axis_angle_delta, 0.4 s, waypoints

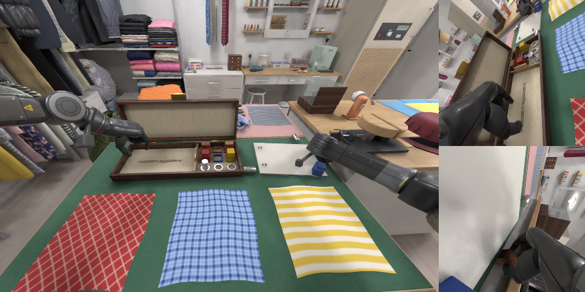R 631 -523 822, -5 -82 -58, 100 1 -10, 15, tips 15 25 124, 16 67 125, 7 43 73, -10 40 65, -21 39 59. L 569 258 927, 15 10 -98, -57 82 -1, 26, tips 15 -19 124, 15 -75 125, 6 -43 74, -10 -40 66, -21 -39 59. Base. Head -3 30. Camera 170 -5 1270, 77 -4 -64, -5 -100 1

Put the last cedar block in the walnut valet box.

right position: 0.0 0.0 0.0; gripper: 1.8; thumb: 0.0 0.1 0.1; index: 0.0 0.1 0.1; middle: 0.0 0.1 0.0; ring: -0.1 0.0 0.0; little: 0.0 0.0 0.0
left position: 0.0 0.0 0.0; gripper: 2.5; thumb: 0.0 0.0 0.0; index: 0.0 0.0 0.0; middle: 0.0 0.0 0.0; ring: 0.0 -0.1 0.0; little: 0.0 0.0 0.0
base: 0.0 0.0 0.0
